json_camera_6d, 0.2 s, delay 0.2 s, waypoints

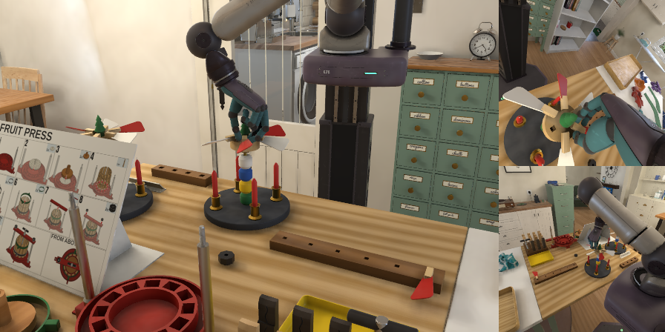R -7 -69 1076, -11 93 35, 99 13 -3, 13, tips 15 30 124, 24 56 125, 6 60 124, -10 43 56, -22 42 51. Base. Camera 537, -3 -93 -36
{"arm": {"position": [-0.007, -0.069, 1.076], "rotation": [0.069, -0.345, 0.936, 0.991, 0.129, -0.026], "gripper": 0.013, "thumb": [0.015, 0.030, 0.124], "index": [0.024, 0.056, 0.125], "middle": [0.006, 0.060, 0.124], "ring": [-0.010, 0.043, 0.056], "little": [-0.022, 0.042, 0.051]}, "base": [0.000, 0.000, 0.000]}

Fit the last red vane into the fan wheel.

{"arm": {"position": [0.009, -0.097, 1.048], "rotation": [0.060, -0.343, 0.937, 0.992, 0.128, -0.017], "gripper": 0.021, "thumb": [0.015, 0.027, 0.124], "index": [0.024, 0.066, 0.125], "middle": [0.006, 0.064, 0.124], "ring": [-0.010, 0.042, 0.058], "little": [-0.022, 0.040, 0.053]}, "base": [0.000, -0.001, 0.000]}
